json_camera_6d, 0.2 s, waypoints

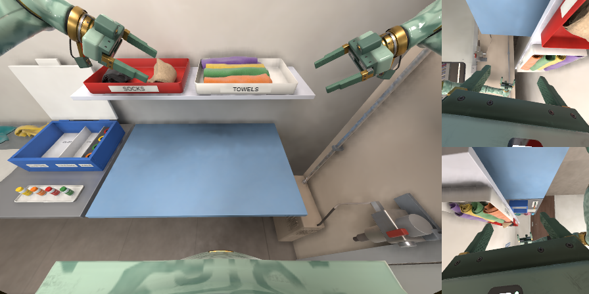R 309 -214 437, -79 29 54, 0 89 -46, 100. L -201 -229 406, 79 29 54, 0 -88 47, 100. Base. Head 0 50. Camera 1473, 0 -65 -76
{"right": {"position": [0.309, -0.214, 0.437], "rotation": [0.614, 0.364, 0.701, 0.004, 0.886, -0.463], "gripper": 0.100}, "left": {"position": [-0.201, -0.229, 0.406], "rotation": [-0.612, 0.368, 0.700, 0.001, -0.885, 0.466], "gripper": 0.100}, "base": [0.000, 0.000, 0.000], "head": [-0.001, 0.873]}

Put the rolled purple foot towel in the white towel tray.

{"right": {"position": [0.309, -0.216, 0.443], "rotation": [0.614, 0.367, 0.699, 0.005, 0.884, -0.468], "gripper": 0.100}, "left": {"position": [-0.201, -0.232, 0.411], "rotation": [-0.612, 0.371, 0.698, 0.002, -0.882, 0.470], "gripper": 0.100}, "base": [-0.001, 0.000, 0.000], "head": [-0.001, 0.872]}
